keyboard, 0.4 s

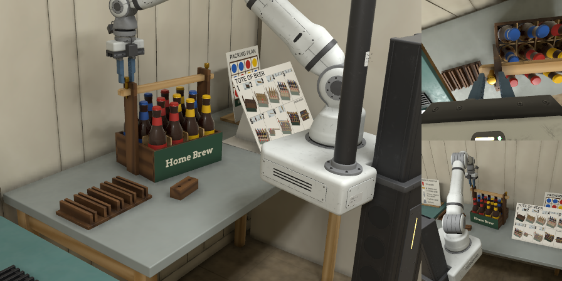R -256 405 1608, 0 100 0, 74 0 67, 26. Base. Camera 733, 1 35 94, 100 -2 0

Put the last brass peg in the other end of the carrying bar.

> r4 z4
